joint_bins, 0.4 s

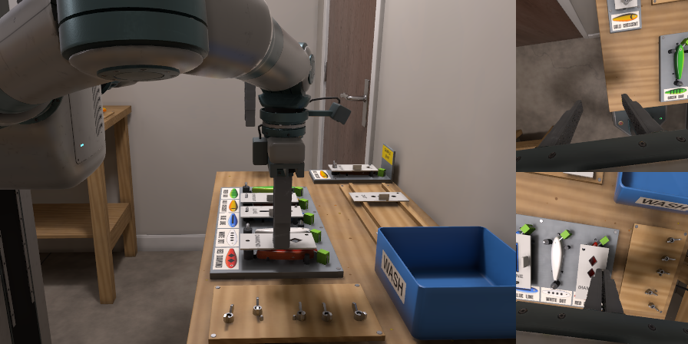R joints 111 51 -112 126 -83 78 -109, 488 -253 48, 0 0 -100, 0 -100 0, 3. L joints 93 63 -73 128 104 -105 68, 449 324 135, 0 0 -100, 2 -100 0, 80. Torso joints 623. Base. Camera 427 -908 350, 3 96 -28, 100 -4 0

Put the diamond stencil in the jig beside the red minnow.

125 128 127 128 124 126 129 0 128 128 128 128 128 128 128 160 128 128 128 128
